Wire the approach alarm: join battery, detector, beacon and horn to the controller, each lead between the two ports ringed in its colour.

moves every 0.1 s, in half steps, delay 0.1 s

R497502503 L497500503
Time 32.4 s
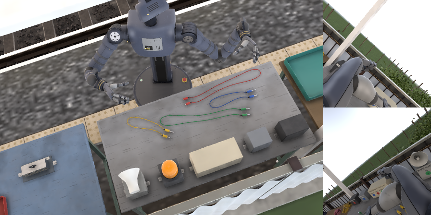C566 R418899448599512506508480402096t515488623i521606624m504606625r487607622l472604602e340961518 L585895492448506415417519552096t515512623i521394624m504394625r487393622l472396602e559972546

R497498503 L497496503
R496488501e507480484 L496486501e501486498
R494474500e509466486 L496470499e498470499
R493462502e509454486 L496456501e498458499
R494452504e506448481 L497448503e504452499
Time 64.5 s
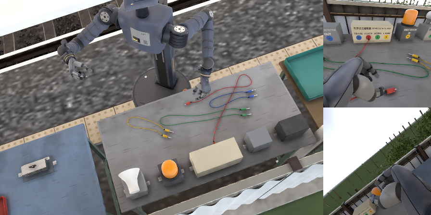C566 R371867462594512468471480406013t515527625i515566625m506544574r490540566l478539560e326929557 L516966468442577473458500591013t515473625i515434625m506457574r490460566l479461559e535912585

L499502504
hold
hold
hold
R498502506 L499500504 B500500500
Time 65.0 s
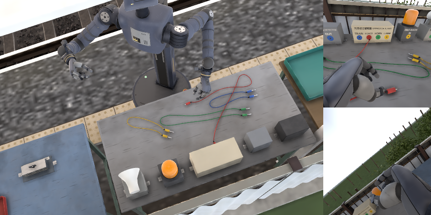C566 R371867461594512468471480406013t515527625i515566625m506544574r490540566l478539560e326929556 L517966468442577473458500591013t515473625i515434625m506457574r490460566l479461559e535912585

R498502506
hold
hold
hold
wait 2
L501502504
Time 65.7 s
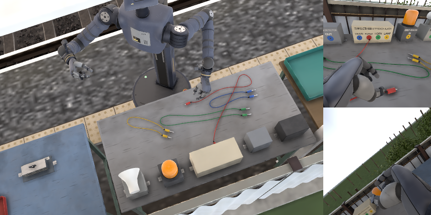C566 R371867462594512468471480406013t515527625i515566625m506544574r490540566l478539560e326929556 L517966468442577473458500591013t515473625i515434625m506457574r490460566l479461559e535912585

hold
hold
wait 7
L481506500
L462512494500502500500
L451534490500504500500
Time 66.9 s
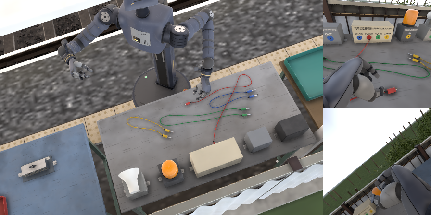C566 R372867462594512468471480406013t515527625i515566625m506544574r490540566l478539560e326929556 L516966468442577473458500591013t515473625i515434625m506457574r490460566l479461559e535913585

L451554490499506497500
L464560495
L479554499500504500500
L489546503
L493538502
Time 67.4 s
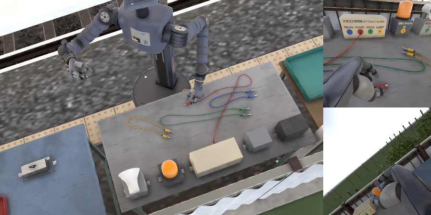C566 R371867462594512468471480406013t515527625i515566625m506544574r490540566l478539560e326929556 L506978465442577475461500592013t515473625i515434625m506457574r490460566l479461559e529925581

L497528503
L499520504
L499512504
hold
hold
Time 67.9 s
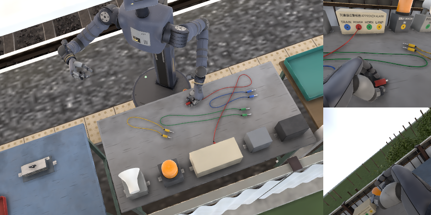C566 R371867462594512468471480406013t515527625i515566625m506544574r490540566l478539560e326929556 L505985465441577475462500592013t516473625i515434625m506457574r490460566l479461559e529926580

hold
Lt498496500i500504500
L499504504t499496500i500505500
Lt499495500
Lt499495500i501505500
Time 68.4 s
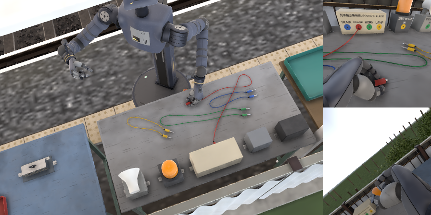C566 R371867462594512468471480406013t515527625i515566625m506544574r490540566l478539560e326929556 L505985465441577475462500592011t516471625i515434626m506457574r490460566l479461559e529927579

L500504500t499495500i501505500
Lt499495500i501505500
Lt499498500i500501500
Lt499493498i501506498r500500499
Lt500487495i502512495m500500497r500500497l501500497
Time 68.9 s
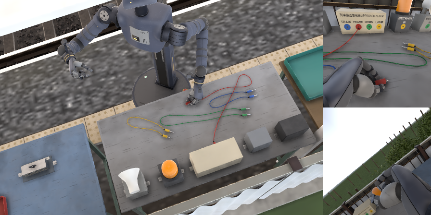C566 R371867462594512468471480406013t515527625i515566625m506544574r490540566l478539560e326929555 L505985466441577476462500592004t517467625i516440626m506456574r490460566l479461559e530927578

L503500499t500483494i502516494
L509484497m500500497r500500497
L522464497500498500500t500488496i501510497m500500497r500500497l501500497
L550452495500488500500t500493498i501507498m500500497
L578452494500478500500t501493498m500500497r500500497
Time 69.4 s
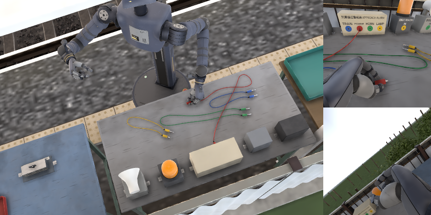C566 R371867462594512468471480406013t515527625i515566625m506544574r490540566l478539560e326929553 L507981465441577475461500592001t515465624i516441625m507456570r490460562l479461556e532926578

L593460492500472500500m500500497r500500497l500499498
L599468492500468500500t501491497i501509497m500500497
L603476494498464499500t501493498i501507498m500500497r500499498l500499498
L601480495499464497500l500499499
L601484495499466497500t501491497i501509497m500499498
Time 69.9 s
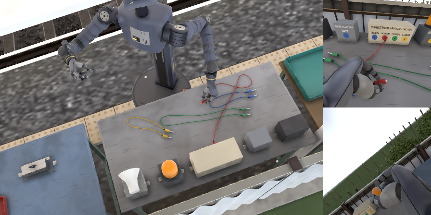C566 R372867461594512468471480406013t515527625i515566625m506544574r490540566l478539560e326929555 L533971461450577461439499579002t516465624i516441625m507456566r490460558l479460553e531924581

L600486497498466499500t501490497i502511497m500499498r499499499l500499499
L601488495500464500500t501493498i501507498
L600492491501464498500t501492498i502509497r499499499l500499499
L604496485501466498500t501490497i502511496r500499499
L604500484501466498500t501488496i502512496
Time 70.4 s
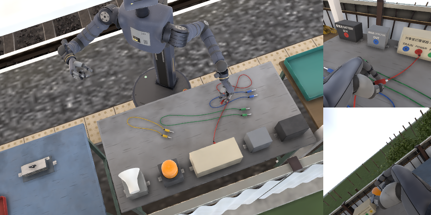C566 R371867462594512468471480406013t515527625i515566625m506544574r490540566l478539560e326929556 L561968458465578448417500555002t516465624i516441626m507455563r490458557l478459552e529931576

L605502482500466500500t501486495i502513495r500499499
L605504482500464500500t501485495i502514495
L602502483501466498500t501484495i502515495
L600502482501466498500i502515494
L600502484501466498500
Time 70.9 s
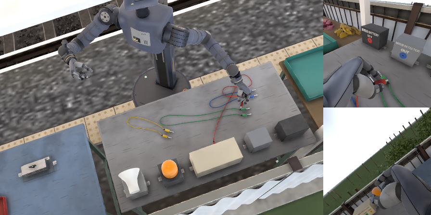C566 R372867461594512468471480406013t515527625i515566625m506544574r490540566l478539560e326929556 L590968452483578440404499527001t516465624i516441625m507455563r490457556l478458551e533939561

L600502482501466498500
L602506479501466498500
L602510477501466498500e542500392
L601512474501466498500e545490388
L600510472501466498500
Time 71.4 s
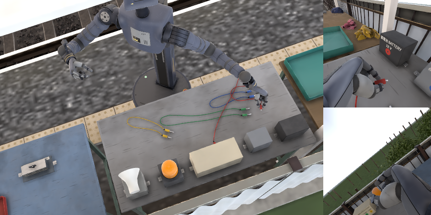C566 R371867462594512468471480406013t515527625i515566625m506544574r490540566l478539560e326929556 L619970446502578438400500496001t516465624i516442625m507455563r490457556l478458551e540943541

L592510469501468498500
L584512468501472498500
L566516471503482499500
L549514474501490498500
L530510478
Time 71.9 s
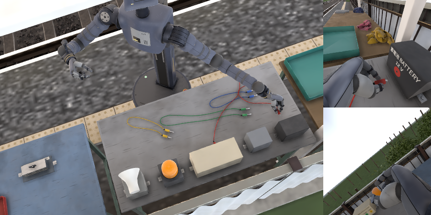C566 R371867462594512468471480406013t515527625i515566625m506544574r490540566l478539560e326929556 L644973438518578440404499471001t516465624i516442625m507455563r490457556l478458551e548937516

L516508484
L504504493t501487496i502513496m500500499
Lt501492498i501508498
Lt501494498i501506498
L493498502500500500500i501507498m500500501
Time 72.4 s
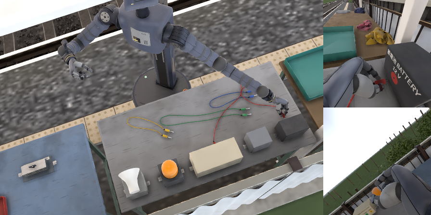C566 R371867462594512468471480406013t515527625i515566625m506544574r490540566l478539560e326929556 L649976434520578441405500469002t516465624i516441626m507455563r490457556l478458551e551933509

Lr500500501l500500501
hold
hold
hold
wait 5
L498498499498502499500
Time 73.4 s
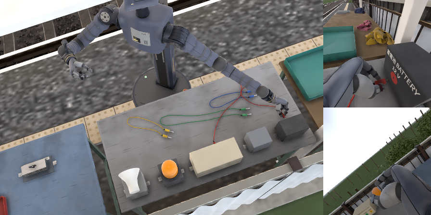C566 R371867462594512468471480406013t515527625i515566625m506544574r490540566l478539560e326929556 L649976434520578441405500469002t517465624i516441626m507455563r490457557l478458552e551933509

L500498494496502499500
L501498490494502498500
L500498487494502498500
L499498491496502499500
L496496492
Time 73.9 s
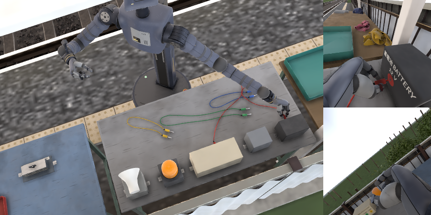C566 R371867462594512468471480406013t515527625i515566625m506544574r490540566l478539560e326929556 L651975431520576438405500470002t517465624i516441626m507455563r490457557l478458552e552931506

L495496496
L495496496
hold
Lt501493498i501508497m500500501
Lt502491497i502510496
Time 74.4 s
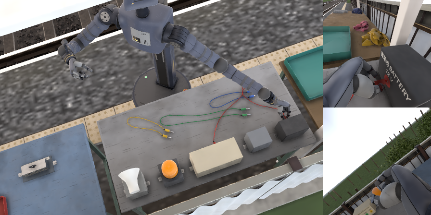C566 R371867462594512468471480406013t515527625i515566625m506544574r490540566l478539560e326929556 L652975429520576438404501470002t516465624i516441626m507455563r490457557l478458552e553930504

Lt502489497i502511496m499500500r500500499l500500499
Lt502485495i502514495m500500499
L492498499t503477492i504522491
L490500497t504474489i505525488
L490500492
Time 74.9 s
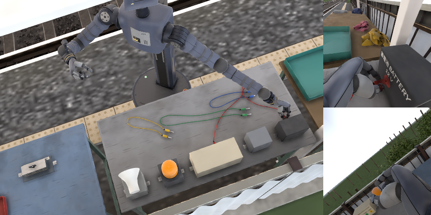C566 R371867462594512468471480406013t515527625i515566625m506544574r490540566l478539560e326929556 L652975429520576438404501470001t515464624i516442625m507455563r490458556l478458551e553930504

L490500491i505526488
L493498489
L494498487
hold
L491500489
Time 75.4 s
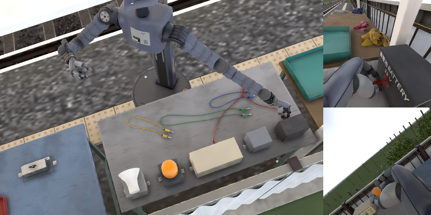C566 R371867462594512468471480406013t515527625i515566625m506544574r490540566l478539560e326929556 L652975428520576438405501470000t514463624i516442625m507455563r490458556l478458551e553929502

hold
R498504499 Lt508476490r500499499
Lt503482492i504520490
L490508499
Lt502481491i504522489
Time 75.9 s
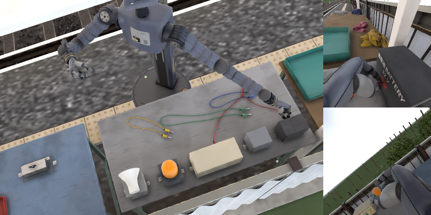C566 R371867462594512468471480406013t515527625i515566625m506544574r490540566l478539560e326929556 L652974427520576438405501470000t516458622i516445624m507455563r490457556l478458551e553928501

L489508503t502484493i504519491
L488506517t502486494i503517492
L486506531501500503500t502488495i503515493
R497502503 L482508536t501492497i502510496
R498502506 L486506531t500498500i501504499m500500501r500501501l501500501
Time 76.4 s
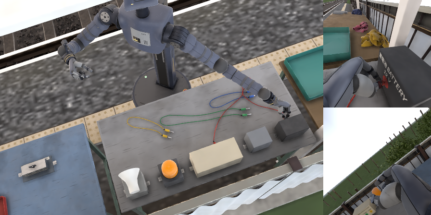C566 R371867462594512468471480406013t515527625i515566625m506544574r490540566l478539560e326929557 L651974429520576438404501471000t516457622i517447624m507455563r490457556l478458551e552930505

Lt499505503i498494502m499501508r500503507l501502506
Lt499501502m499501511r500503510l501503509
L495500503
Lt499500500i500501500
R496502505 L493498502t501494498i502509498m501500500r500499500l500500499
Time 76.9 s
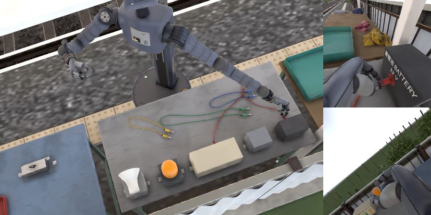C566 R371867462594512468471480406013t515527625i515566625m506544574r490540566l478539560e326929556 L650975432520576438404501470000t515459624i516442625m506456572r490460563l479461558e551933508

Lt502488495i503515495m500500497r500500497l501500497
L493500502t502486494i502515494r500500497
L494498506t502487495r500500498
L489488520t501494497i501507497
L485478539t501507500i500495500m500500502r500500502l500500501e505500518
